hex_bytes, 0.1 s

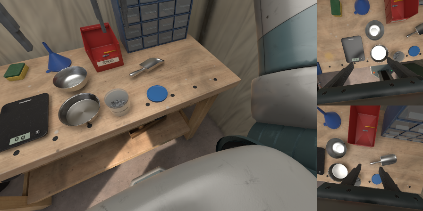R -152 214 484, -2 100 5, 91 0 42, 68. L -376 171 263, 0 100 0, 91 0 42, 128. Camera 1333, 0 83 56, 100 0 0

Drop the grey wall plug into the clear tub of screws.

8F479689480080A80087A800800800800800800000
